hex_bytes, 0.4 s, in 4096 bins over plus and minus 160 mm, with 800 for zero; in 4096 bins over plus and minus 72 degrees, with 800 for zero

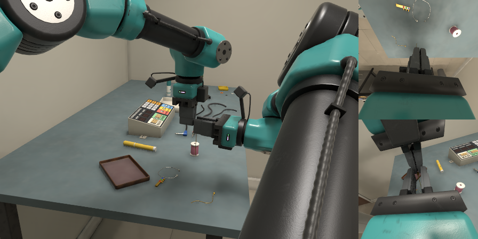R 64 271 704, -93 0 37, 37 1 93, 14. L 31 261 717, 1 100 0, 37 0 93, 1. Camera 437, 1 34 94, 100 -4 0

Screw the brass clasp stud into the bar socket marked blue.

8007F6810800800800D88800800800800800800FFF
